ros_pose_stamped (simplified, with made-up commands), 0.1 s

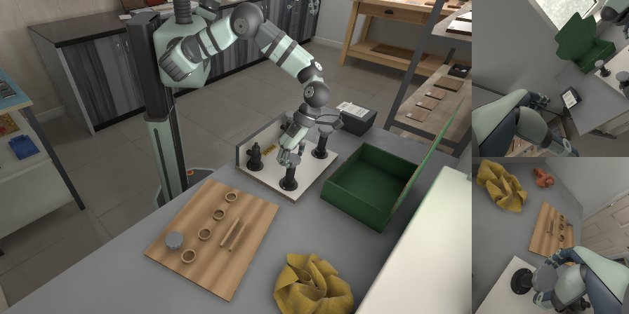R 469 -467 130, 15 10 -98, -78 -60 -18, 46, tips 7 9 104, 21 67 105, 5 68 106, -8 36 47. L 491 43 423, 0 1 -100, -91 41 1, 81, tips 13 10 103, 18 -89 104, 3 -89 105, -11 -90 102. Base. Camera 358 -1107 669, -7 76 -65, 100 9 0
right_pose: {position: {x: 0.4693, y: -0.4674, z: 0.1298}, orientation: {x: -0.892, y: 0.442, z: -0.046, w: 0.078}}
right_gripper: {position: 0.0457}
right_thumb: {thumb_x: 0.0067, thumb_y: 0.0092, thumb_z: 0.1038}
right_index: {index_x: 0.0210, index_y: 0.0668, index_z: 0.1055}
right_middle: {middle_x: 0.0051, middle_y: 0.0682, middle_z: 0.1061}
right_ring: {ring_x: -0.0082, ring_y: 0.0357, ring_z: 0.0466}
left_pose: {position: {x: 0.4907, y: 0.0427, z: 0.4226}, orientation: {x: -0.541, y: 0.841, z: 0.004, w: 0.000}}
left_gripper: {position: 0.0806}
left_thumb: {thumb_x: 0.0126, thumb_y: 0.0103, thumb_z: 0.1033}
left_index: {index_x: 0.0177, index_y: -0.0890, index_z: 0.1043}
left_middle: {middle_x: 0.0034, middle_y: -0.0895, middle_z: 0.1053}
left_ring: {ring_x: -0.0106, ring_y: -0.0901, ring_z: 0.1021}
base: {forward: 0.0000, left: 0.0000, turn_left: 0.000}

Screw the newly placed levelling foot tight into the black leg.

right_pose: {position: {x: 0.4699, y: -0.4671, z: 0.1318}, orientation: {x: -0.906, y: 0.412, z: -0.043, w: 0.080}}
right_gripper: {position: 0.0528}
right_thumb: {thumb_x: 0.0087, thumb_y: 0.0042, thumb_z: 0.1038}
right_index: {index_x: 0.0210, index_y: 0.0718, index_z: 0.1055}
right_middle: {middle_x: 0.0052, middle_y: 0.0732, middle_z: 0.1056}
right_ring: {ring_x: -0.0082, ring_y: 0.0352, ring_z: 0.0481}
left_pose: {position: {x: 0.4908, y: 0.0427, z: 0.4225}, orientation: {x: -0.541, y: 0.841, z: 0.004, w: 0.000}}
base: {forward: 0.0000, left: -0.0001, turn_left: 0.000}
